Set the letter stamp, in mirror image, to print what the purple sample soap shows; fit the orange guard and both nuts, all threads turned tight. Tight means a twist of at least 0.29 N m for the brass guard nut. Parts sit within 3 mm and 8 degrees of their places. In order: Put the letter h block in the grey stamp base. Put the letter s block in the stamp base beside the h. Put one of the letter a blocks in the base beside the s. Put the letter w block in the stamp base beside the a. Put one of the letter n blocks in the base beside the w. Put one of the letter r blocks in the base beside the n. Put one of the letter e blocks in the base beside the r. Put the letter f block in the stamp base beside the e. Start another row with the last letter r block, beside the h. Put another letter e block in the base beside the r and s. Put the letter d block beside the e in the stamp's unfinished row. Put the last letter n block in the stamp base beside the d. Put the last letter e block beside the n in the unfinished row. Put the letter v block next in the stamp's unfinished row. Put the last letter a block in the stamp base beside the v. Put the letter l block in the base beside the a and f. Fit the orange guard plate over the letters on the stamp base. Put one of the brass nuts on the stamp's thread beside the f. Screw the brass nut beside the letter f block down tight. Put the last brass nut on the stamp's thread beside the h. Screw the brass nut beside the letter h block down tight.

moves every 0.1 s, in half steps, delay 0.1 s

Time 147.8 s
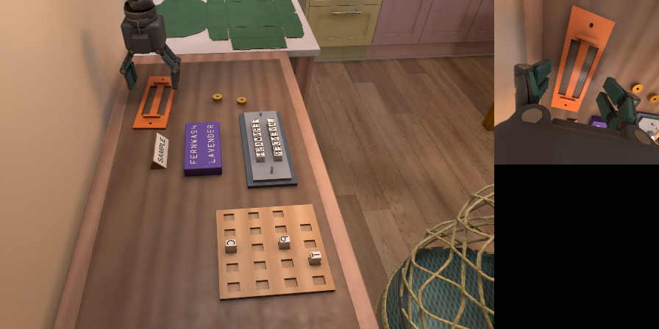C544 R446618448500600499600500499088e556536488

hold
hold
hold
R500504500502502502500
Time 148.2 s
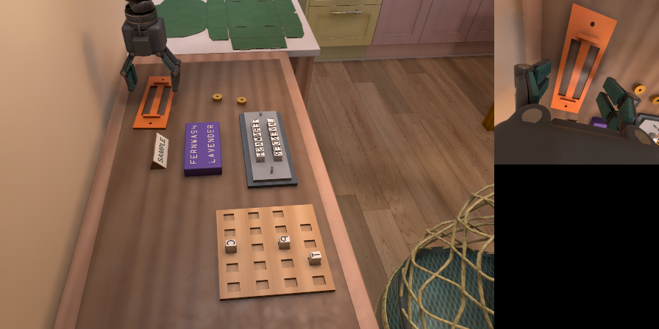C544 R446619448500600499600500499088e556537488

R500508498
R500520496
R500530498e498520502
R500538500e500524504
